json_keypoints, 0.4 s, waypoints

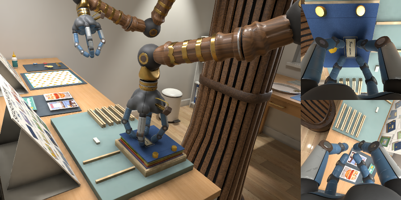R 525 -375 283, 1 50 -87, 94 -31 -17, 25, tips 0 -23 179, 22 0 179, 0 22 179, -22 0 179. L 538 108 93, 0 2 -100, 73 69 1, 51, tips 0 35 179, 35 0 179, 0 -35 178, -35 -1 178. Base. Camera 979 675 531, -58 -72 -38, -80 59 10
{"right": {"points": [524.2, -434.7, 386.6, 503.8, -367.6, 286.7, 546.2, -381.4, 279.0], "thumb": [0.0, -22.9, 179.0], "index": [21.8, 0.3, 178.9], "middle": [-0.2, 22.0, 178.7], "ring": [-22.2, 0.4, 178.7]}, "left": {"points": [538.3, 105.9, 212.7, 563.8, 132.7, 93.1, 512.1, 83.8, 92.3], "thumb": [0.0, 35.3, 178.5], "index": [34.8, -0.1, 178.6], "middle": [-0.5, -35.4, 178.1], "ring": [-35.2, -0.5, 178.0]}, "base": [0.0, 0.0, 0.000]}

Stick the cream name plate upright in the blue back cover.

{"right": {"points": [524.5, -434.8, 386.5, 504.1, -367.7, 286.6, 546.6, -381.5, 278.9], "thumb": [0.0, -23.5, 179.1], "index": [21.9, 0.8, 178.6], "middle": [-0.2, 22.3, 178.8], "ring": [-22.1, 0.7, 178.6]}, "left": {"points": [537.7, 105.1, 214.1, 565.1, 133.9, 94.8, 510.1, 82.6, 93.5], "thumb": [0.0, 34.3, 178.5], "index": [34.8, -0.3, 178.6], "middle": [-1.0, -40.4, 179.8], "ring": [-40.4, -0.4, 179.7]}}
